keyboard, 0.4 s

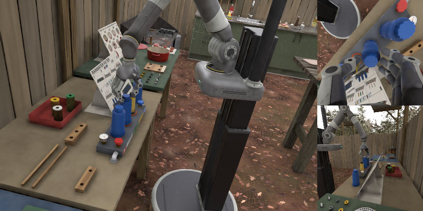R -93 601 1169, 0 100 0, -85 0 -52, 56, tips 0 -41 176, 30 39 178, 0 39 178, -30 38 178. Base. Camera 813, 6 48 87, 99 -12 0

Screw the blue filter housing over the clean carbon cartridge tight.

> a1 w1 q48
